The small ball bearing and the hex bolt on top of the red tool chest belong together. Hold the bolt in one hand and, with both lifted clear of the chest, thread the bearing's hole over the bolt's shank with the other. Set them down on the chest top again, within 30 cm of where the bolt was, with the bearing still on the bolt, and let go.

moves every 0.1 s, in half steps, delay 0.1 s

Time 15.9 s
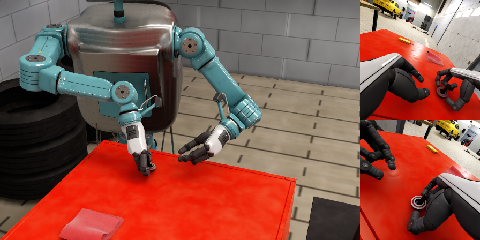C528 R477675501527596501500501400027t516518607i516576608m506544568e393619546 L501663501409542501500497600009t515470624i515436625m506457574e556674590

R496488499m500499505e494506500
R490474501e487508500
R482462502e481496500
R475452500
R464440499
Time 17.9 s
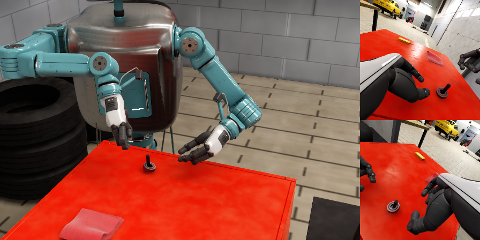C528 R464653501527596501500501400026t516518607i516576608m506543574e380610546 L501663501409542501500497600009t515470624i515436625m506457574e556674590

done
